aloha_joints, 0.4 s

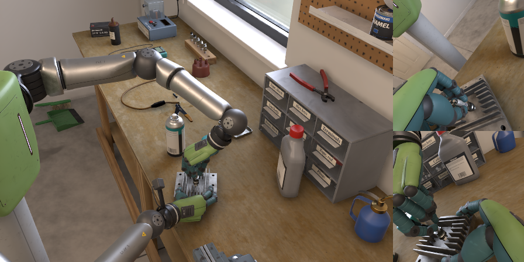R joints 57 20 -86 89 9 -16 128, 539 171 34, -10 91 -40, 99 12 1, 79, tips 16 2 125, 24 95 126, 7 96 125, -10 43 56, -22 42 51. L joints 90 30 -105 65 123 -103 -134, 537 214 71, 0 0 -100, 98 20 0, 3, tips 15 -37 125, 24 -55 126, 6 -55 126, -10 -43 56, -22 -42 51. Camera 682 -644 887, -13 79 -60, 99 16 -1
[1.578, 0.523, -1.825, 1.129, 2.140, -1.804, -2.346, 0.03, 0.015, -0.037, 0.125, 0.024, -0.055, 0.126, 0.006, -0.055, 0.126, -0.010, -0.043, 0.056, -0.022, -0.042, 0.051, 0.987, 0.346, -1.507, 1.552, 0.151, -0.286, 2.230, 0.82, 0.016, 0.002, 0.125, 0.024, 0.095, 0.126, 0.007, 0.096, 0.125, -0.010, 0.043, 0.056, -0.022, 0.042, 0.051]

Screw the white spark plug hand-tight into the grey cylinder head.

[1.564, 0.654, -1.789, 1.216, 2.248, -1.584, -1.948, 0.16, 0.015, -0.032, 0.125, 0.024, -0.064, 0.126, 0.006, -0.064, 0.126, -0.010, -0.042, 0.058, -0.022, -0.041, 0.052, 0.990, 0.347, -1.510, 1.552, 0.155, -0.286, 2.231, 0.67, 0.016, 0.013, 0.125, 0.024, 0.090, 0.126, 0.006, 0.090, 0.126, -0.011, 0.043, 0.056, -0.022, 0.042, 0.051]
